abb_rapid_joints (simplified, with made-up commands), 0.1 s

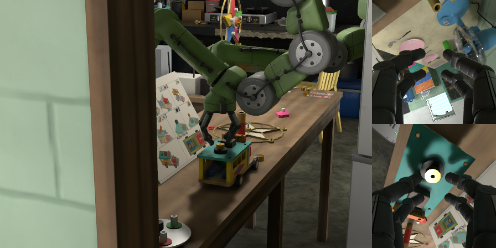R joints -46 -23 79 41 34 -120 40, 383 68 144, 8 -9 -99, 70 71 -1, 33, tips 19 -25 146, 18 24 146, -18 25 146, -18 -24 146. L joints 16 -20 57 91 149 100 27, 574 340 323, 68 20 -71, 13 92 38, 25, tips 18 20 147, 18 -21 147, -18 -20 146, -18 20 147. Torso joints 826. Base. Camera -640 1465 677, 61 -74 -27, -77 -63 -1
T_ROB_R: MoveAbsJ [-45.5,-22.8,78.7,41.2,34.1,-120.1,40.0], v10, fine, tool0;
T_ROB_R: g_MoveTo 33.3;
T_ROB_R: Set_thumb [18.7,-24.8,146.3];
T_ROB_R: Set_index [18.4,24.5,146.2];
T_ROB_R: Set_middle [-18.4,24.8,146.4];
T_ROB_R: Set_ring [-18.4,-24.4,146.3];
T_ROB_L: MoveAbsJ [16.0,-20.0,56.8,91.4,149.2,99.8,26.8], v10, fine, tool0;
T_ROB_L: g_MoveTo 25.0;
T_ROB_L: Set_thumb [18.4,20.3,146.9];
T_ROB_L: Set_index [18.4,-20.7,146.7];
T_ROB_L: Set_middle [-18.4,-20.5,146.2];
T_ROB_L: Set_ring [-18.4,20.4,146.6];
Set_torso [826.0];
Set_base [0.0,0.0,0.0];

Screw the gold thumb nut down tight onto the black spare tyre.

T_ROB_R: MoveAbsJ [-45.4,-23.1,75.1,46.9,33.6,-118.0,10.8], v300, fine, tool0;
T_ROB_R: g_MoveTo 33.8;
T_ROB_R: Set_thumb [18.8,-24.8,147.1];
T_ROB_R: Set_index [18.4,24.6,146.2];
T_ROB_R: Set_middle [-18.4,25.2,146.4];
T_ROB_R: Set_ring [-18.4,-24.7,146.3];
T_ROB_L: g_MoveTo 25.1;
T_ROB_L: Set_thumb [18.4,20.6,146.5];
T_ROB_L: Set_index [18.4,-21.4,146.8];
T_ROB_L: Set_middle [-18.4,-19.7,146.2];
T_ROB_L: Set_ring [-18.4,20.4,146.9];
Set_base [-0.1,-0.1,0.0];
